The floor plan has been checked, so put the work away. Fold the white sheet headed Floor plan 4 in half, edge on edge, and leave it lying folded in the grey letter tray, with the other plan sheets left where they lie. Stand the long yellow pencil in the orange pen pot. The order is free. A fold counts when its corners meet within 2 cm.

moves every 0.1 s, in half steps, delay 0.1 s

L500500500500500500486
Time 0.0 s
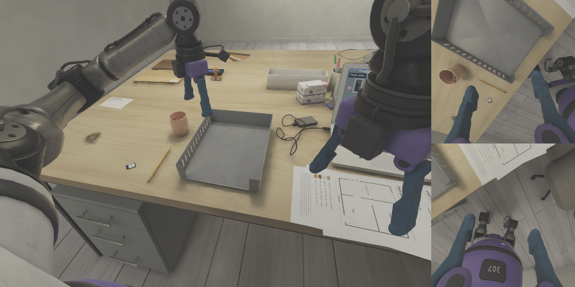C538 R542562297500600500549500413100e562517220 L483573385500600500549500413100e411551379

L485514507500492500500
L464536519500478500471e440470487
L448550527500468500500e423454480
L446552527500466500485
L448552527500466500500
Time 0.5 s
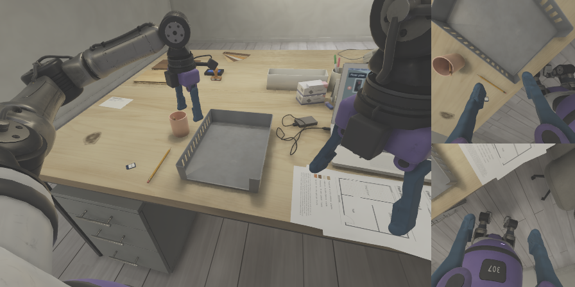C538 R542562297500600500549500413100e563517220 L473582390500600500566500425058e396543375

L446552529500466500484
L446550527499466498500
L446550527500466500484
L448552527500468500500
L448552529502468499487
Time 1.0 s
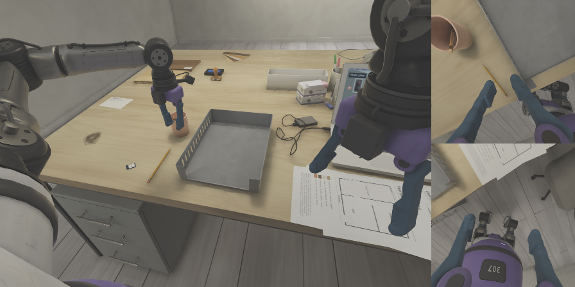C538 R542562297500600500549500413100e562517220 L460596396500600500585500447028e386533370

L449548526502468499500
L455544522500472500497e486486488
L465534517500478500500e491494492
L480518510500486500500e494498495
L491508505
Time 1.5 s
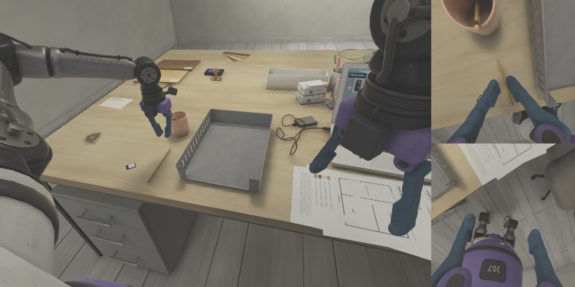C538 R542562297500600500549500413100e562517220 L448607403500600500596500472014e381527366

hold
hold
L501504504502500499495
L505526522513500496500
L510550539523500493493
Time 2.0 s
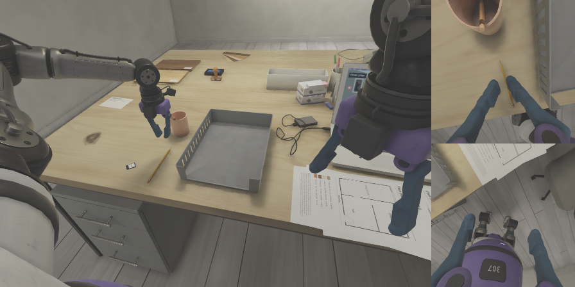C538 R542562297500600500549500413100e562517220 L447609404501600502596500472010e381527366

L512562546529500491500
L512560546529500491500
L508550533521500494500
L503540518511500496500
L502534508
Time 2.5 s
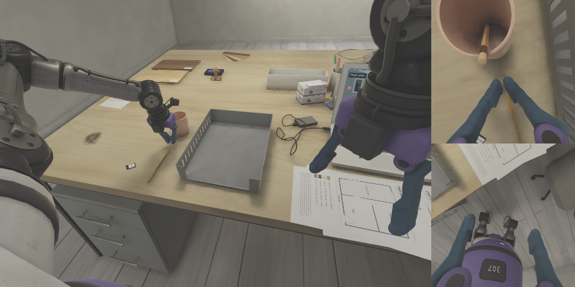C538 R542562297500600500549500413100e562517220 L450625415507597524596500472005e385532369

L501528502502500499505
L500516500502500499505
L500512500500500500497
L496512501
L496512501501500502497
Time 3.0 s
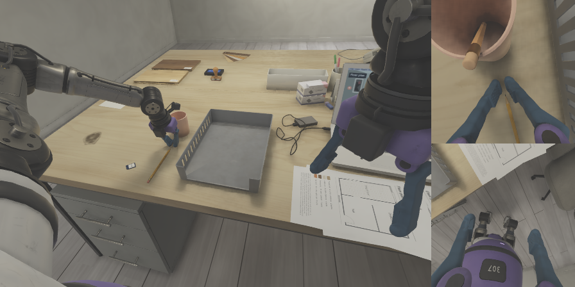C538 R542562297500600500549500413100e562517220 L450628415507597525596500472000e385533369

L500510500500500500506
hold
hold
L491506471
L485502444
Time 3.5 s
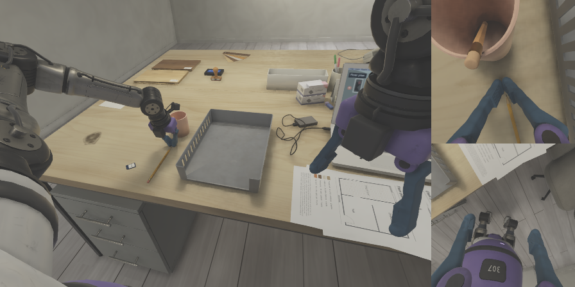C538 R542562297500600500549500413100e562517220 L450628414508596526596500472002e385532369

L478502423
L475502420
L476506422
L478504427
L479504433
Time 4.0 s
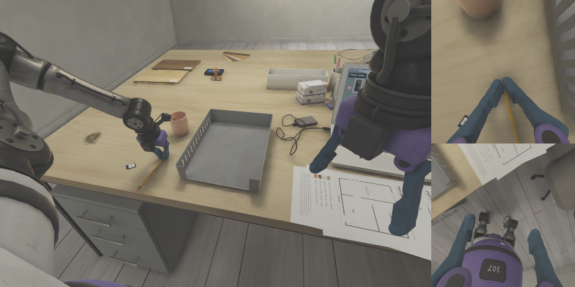C538 R542562297500600500549500413100e562517220 L444627393508596526596500472000e380522364

L483506445496500501524
L490504468
L495498485
L496490489
L494482479498500501500
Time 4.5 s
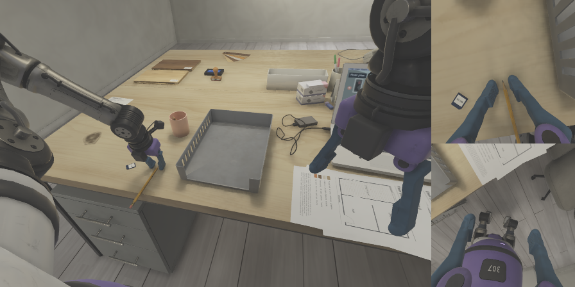C538 R542562297500600500549500413100e562517220 L441626385507597525596500472030e379518362

L489486464489500504500
L485494452477500507500
L485498446469500509500e497494497
L484498442468500510500
L484500440466500511500
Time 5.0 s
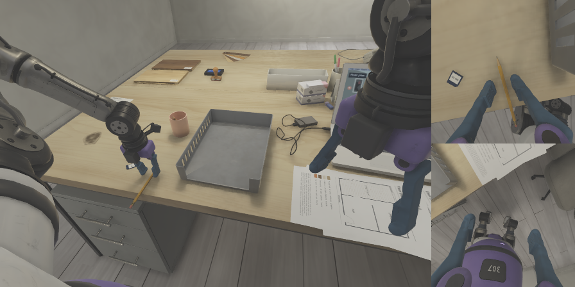C538 R542562297500600500549500413100e562517220 L438624373502600507596500472030e378515360

L482500443466500511500
L482500443467500508500
L484500442467500508500
L485500446469500509500
L486500454473500508500
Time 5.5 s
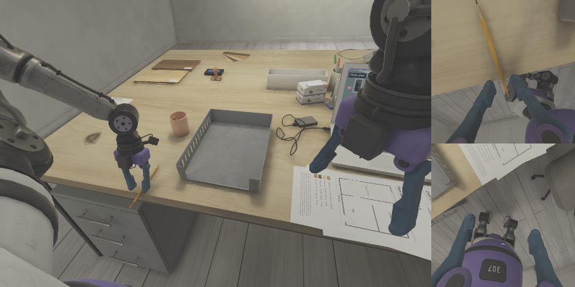C538 R542562297500600500549500413100e562517220 L433624356492596473596500472030e379516361

L491500469481500506500
L495500483490500503500
L498500492496500501500
hold
hold
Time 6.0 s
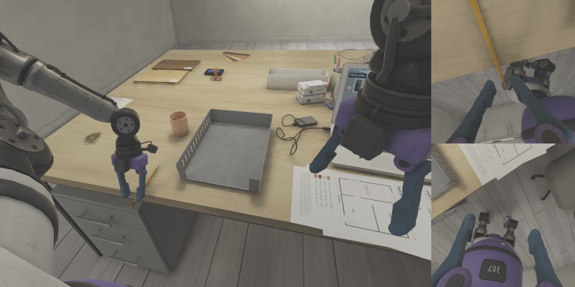C538 R542562297500600500549500413100e562517220 L431624351490593464596500472030e379517362

L500522500500502500492
L499540498500502500476
L499528498
L499508498
L500500500
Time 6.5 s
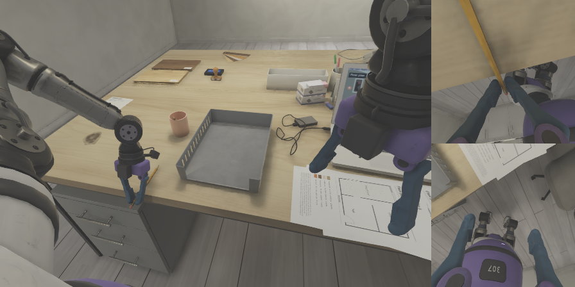C538 R542562297500600500549500413100e562517220 L431629350489593464596500471006e381521364

hold
hold
L500500500500500500497
hold
hold
hold
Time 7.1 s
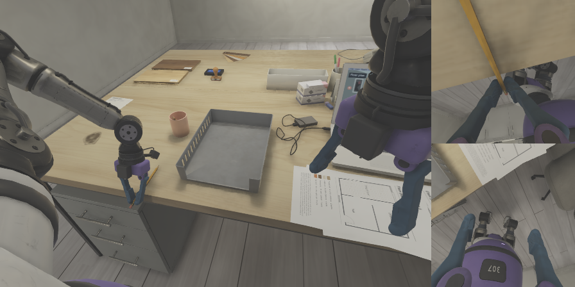C538 R542562297500600500549500413100e562517220 L431629351489593464596500471006e381521364

hold
L508468520497496497500
L517438543494490494500
L520434550489482491500
L521444548485474486500
L524448549483472484500
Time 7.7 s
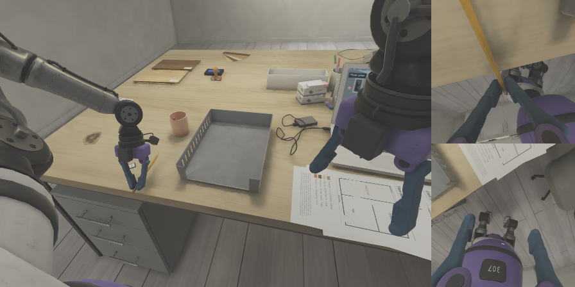C538 R542562297500600500549500413100e562517220 L434619358496591459598495479006e378517361

L525450549483472484500
L526450551483472484500
L524450551483472484500
L524450551483472484500
L524452551485472484500
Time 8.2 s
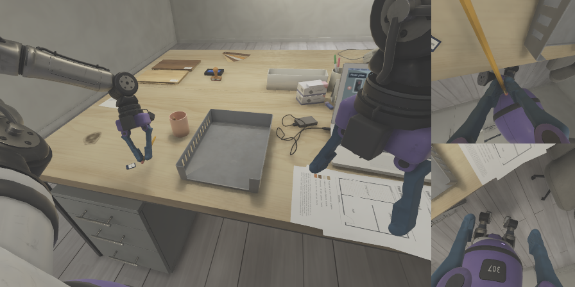C538 R542562297500600500549500413100e562517220 L442603373525581447597478511006e375518358

L527454552485472484500
L527454552483472484500
L525454555483472484500
L526456557483472484500
L526458557485472484500e504528511
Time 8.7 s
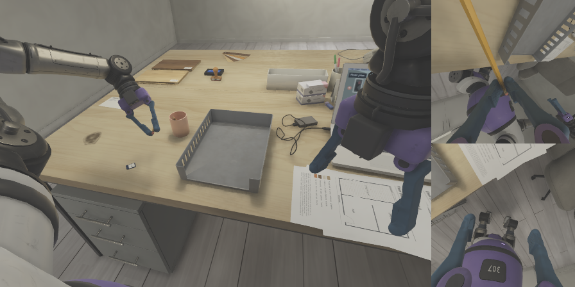C538 R542562297500600500549500413100e562517220 L449590388551567445586468541006e376522361

L524458557485472484500e499538509
L523462556483472484500e504534511
L525466553483472484500e505530511
L524468551485472486500e500538506
L522470550485472484500e497548505
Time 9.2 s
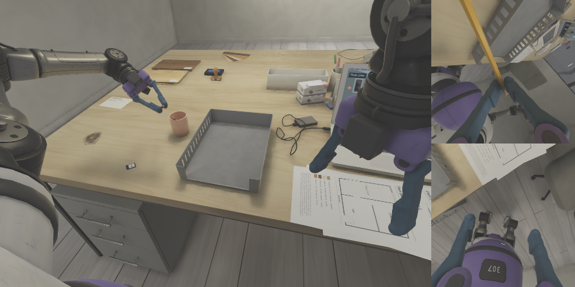C538 R542562297500600500549500413100e562517220 L456579404573549453566466567006e376532363

Re500500500 L519474549485472484500e496552501
Re500500500 L521478548485472484500e498550501
L521478548485470484500e499548498
L521478548483472484500e501544496
L519478547483472484500e504544501
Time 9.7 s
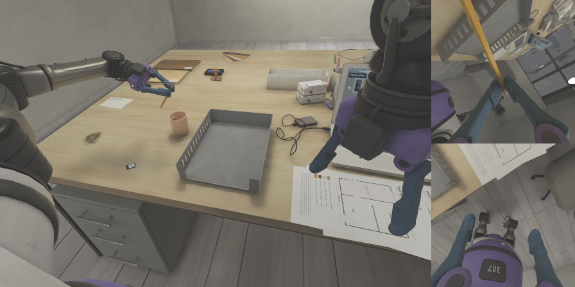C538 R542562297500600500549500413100e562517220 L461573417590530469540470586006e377546364

L519478547485472484500e504540499
L517484543485470484500e501542496
L515486541485470484500e498538492
L514490538485472484500e496536489
L513494536483472484500e499540490
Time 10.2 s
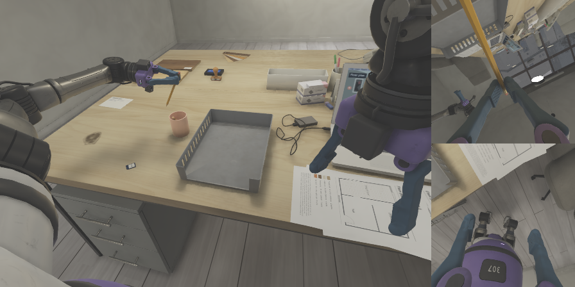C538 R542562297500600500549500413100e562517220 L466568429598514488514479597006e377554363

L511494536483472484500e498536488
L509498535485470484500e498538486
L510500532485470484500e499542484
L509498531485474486500e505542488
L505498517491484492500
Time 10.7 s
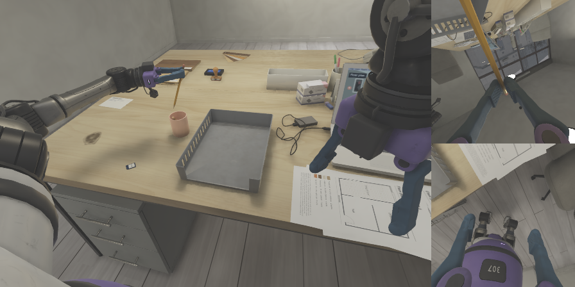C538 R542562297500600500549500413100e563517220 L469567439599498517483497599006e377567359

L501500504
hold
hold
L496526501e509526495
L491550499e515550487
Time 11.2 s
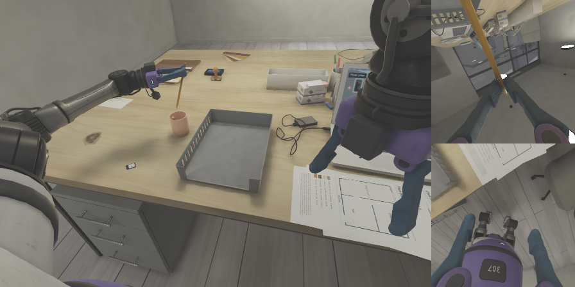C538 R542562297500600500549500413100e562517220 L469567441598497521479500598006e378570358

L489562499e519560481
L491566497e524560482
L491564497e528558481
L491562499e524546484
L493552498
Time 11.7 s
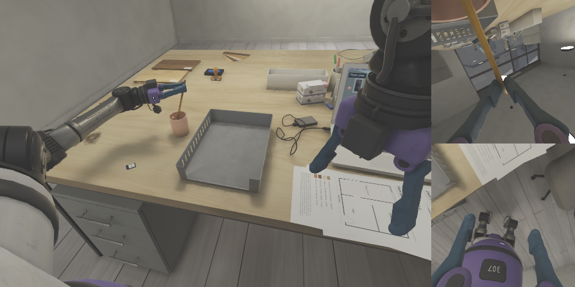C538 R542562297500600500549500413100e562517220 L467585440598496521479500598006e385586353

L495540497
L496520499
L498506501
hold
hold
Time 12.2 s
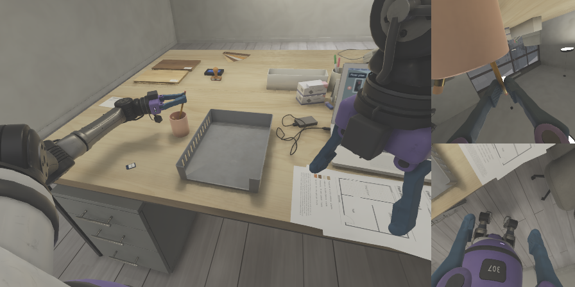C538 R542562297500600500549500413100e562517220 L466592440598497521479500598006e386588352

L500500500500500500539
hold
hold
hold
hold
hold
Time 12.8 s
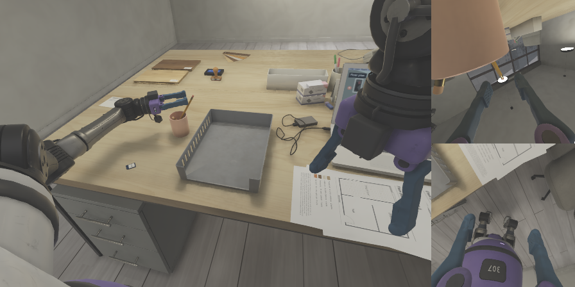C538 R542562297500600500549500413100e562517220 L466592440598497521479500598045e386588352

L500492500
L494458494
L491428484503502501503
L517436459506508506500
L549462437512512511507
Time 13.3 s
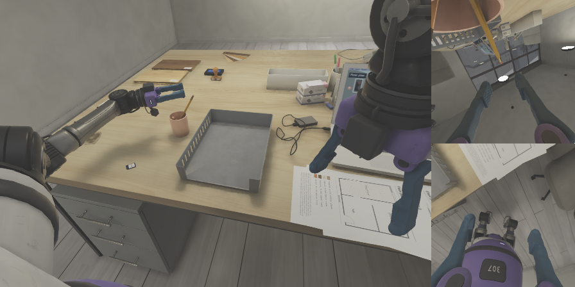C538 R542562297500600500549500413100e562517220 L466580435598499519481497598048e380583351

L565476426514514512500
L568482422514516512500
L567488425517518514500
L566496429517520516504
L564502436518520517500
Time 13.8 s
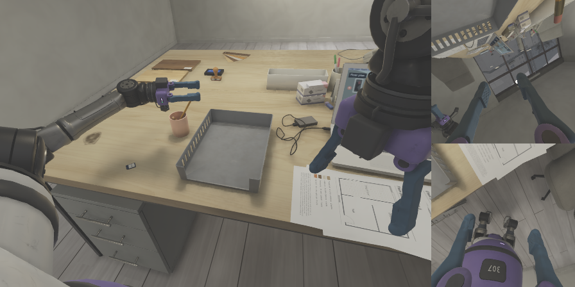C538 R542562297500600500549500413100e562517220 L485576415599510504498481598056e377577353

L561506441520520517500
L559510448520522519500e519464536
L556514451521522521500e520440544
L555518454521522521500e521400554
L557520453521524521503e534388556
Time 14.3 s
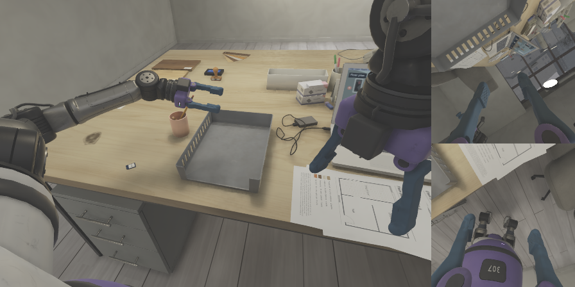C538 R542562297500600500549500413100e562517220 L501579400595529488523464590056e381560364

L557520455523524520500e549400550
L555520456522522518504
L555522456520522519500
L555520456521522521500e571438533
L555518456523522520500e571458526
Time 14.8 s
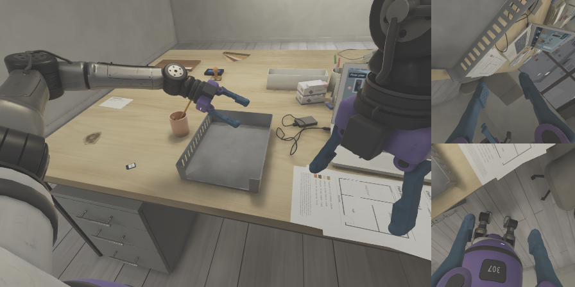C538 R542562297500600500549500413100e562517220 L517585387583550476549453573060e398537376

L555520456523522520500e576468523
L555520456521522521500e583464518
L556518458521522521503e584472514
L556516458523522520500e585480509
L553518456523522520503e587482504
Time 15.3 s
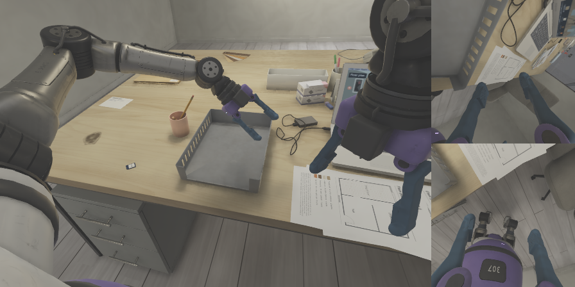C538 R542562297500600500549500413100e562517220 L533591375566570473572452550063e421529381

L553520456522522518500e590486499
L556520458520522519500e594488494
L556518458521522521500e600480486
L554518458523522520500e604476476
L554518458522524518503e601478469
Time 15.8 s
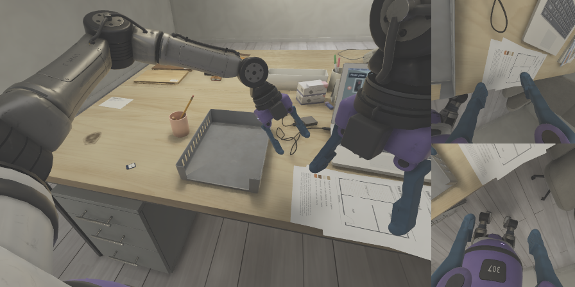C538 R542562297500600500549500413100e562517220 L549596363545586477589460522064e448524378

L554518458522524518500
L554518458523522520500
L556516458523522520500
L556518458522522518500
L555518460522522518500
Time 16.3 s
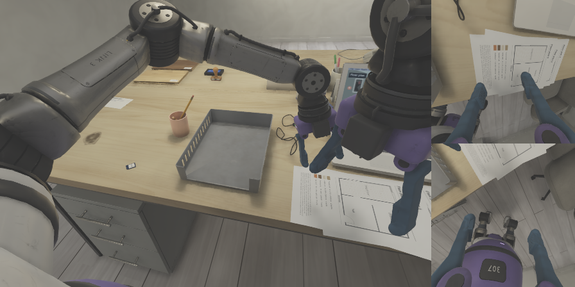C538 R542562297500600500549500413100e562517220 L564601351523597489597476494067e476522364

L555518460523522520503e593512421
L555516460522522518500e590518413
L551514461520520517500
L544512467517518516500
L531508478513512509500e544536445
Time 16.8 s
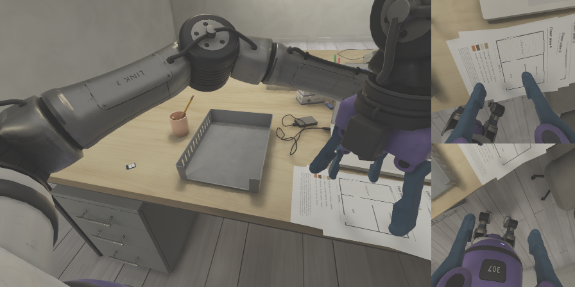C538 R542562297500600500549500413100e562517220 L577605342506600503596495474070e495527346

L517506486508506504500e518524471
Le507508489
hold
hold
hold
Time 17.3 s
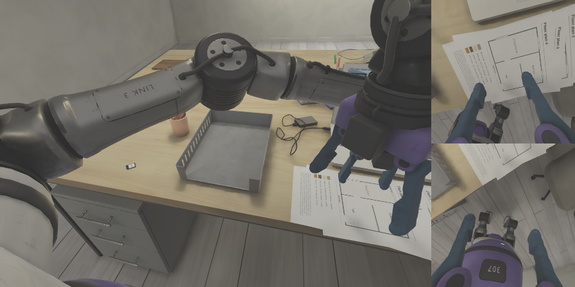C538 R542562297500600500549500413100e563517220 L580606339503600508595500469070e501533337

hold
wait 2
L501500502
hold
hold
L500500500
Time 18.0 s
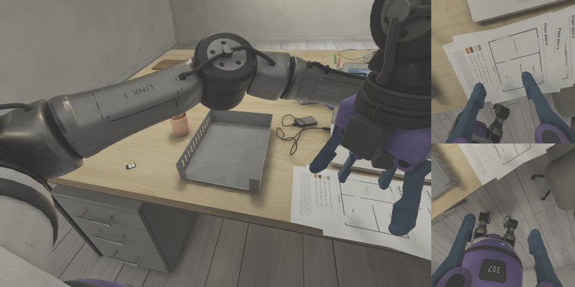C538 R542562297500600500549500413100e563517220 L580606339503600508595500469070e501533338

hold
L501524502
L501564502500502500500
L501586502
L503580503
L503558501502500499500
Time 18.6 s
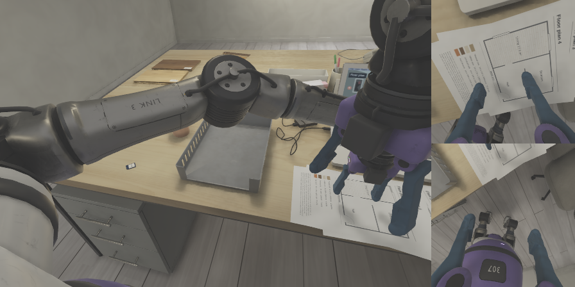C538 R542562297500600500549500413100e563517220 L581622340503600508595500469070e502544335

L500538500
L500522500
L500508500
hold
hold
L500504500500500500490
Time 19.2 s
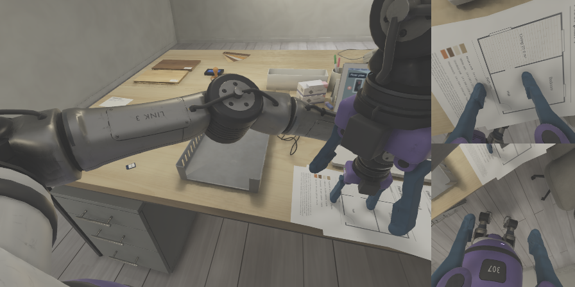C538 R542562297500600500549500413100e563517220 L581627340503600509595500468070e503547334

L500502500500500500490
L500502500500500500490
L500504500500500500490
L500502500500500500490
L499502498500500500490
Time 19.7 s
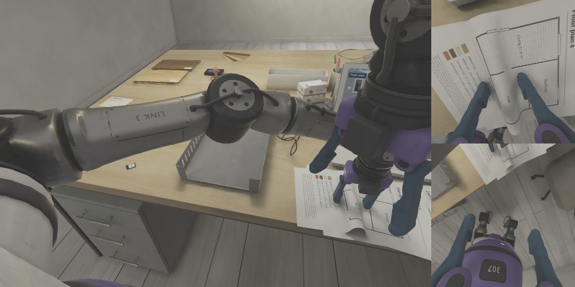C538 R542562297500600500549500413100e563517220 L581627340503600509595500468049e503547334

L499504498498500501490
L500502500498500501490
L500502500500500500490
L499502498500500500490
L499496498500500500490
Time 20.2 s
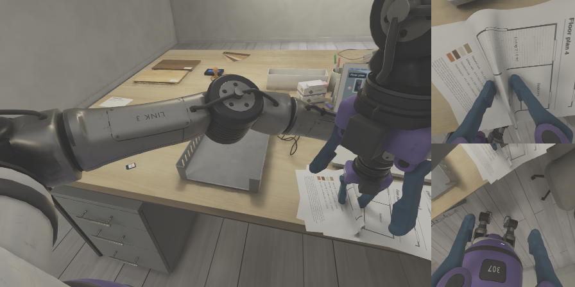C538 R542562297500600500549500413100e563517220 L581627340503600508595500468025e503548334

L500488500500500500490
L501472502500500500490
L501458502500500500494
Re500502500 L500440500500500500495e497454509
L500426500
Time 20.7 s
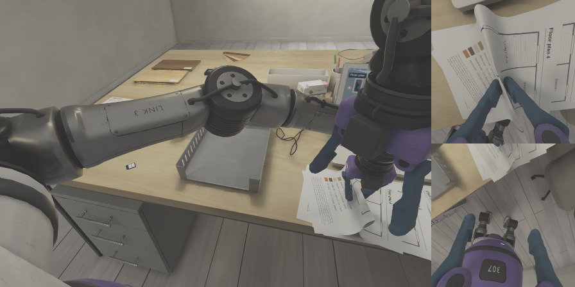C538 R542562297500600500549500413100e563517220 L581621340503600508595500468004e502544335

L498410501
L495404504
L485402513
L472406519e473432527
L466408525
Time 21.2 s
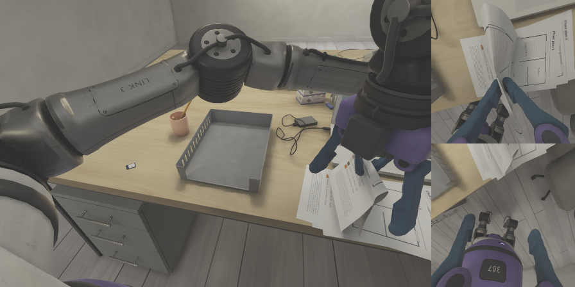C538 R542562297500600500549500413100e563517220 L578594342503600508595500468002e497524342

L466414527
L480450517
L494484506
hold
hold
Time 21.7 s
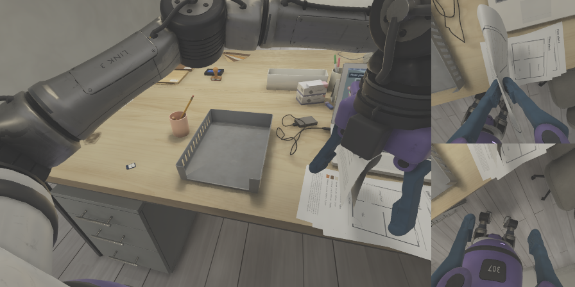C538 R542562297500600500549500413100e563517220 L573580346503600508595500468002e491516346

hold
hold
L501502497
L501502497
hold
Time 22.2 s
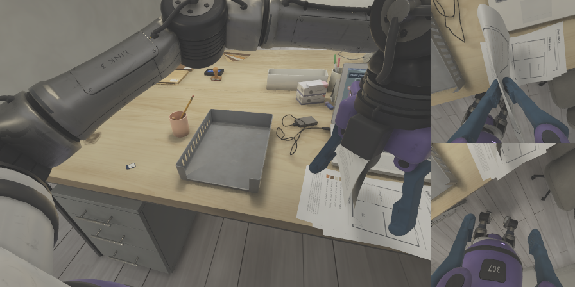C538 R542562297500600500549500413100e562517220 L573580346503600508595500468002e492517346

hold
hold
hold
hold
hold
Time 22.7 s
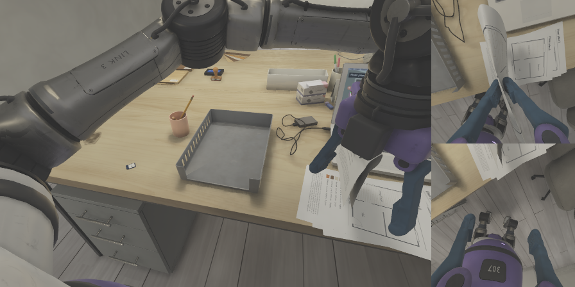C538 R542562297500600500549500413100e563517220 L573580346503600508595500468002e492517346

hold
hold
hold
hold
hold
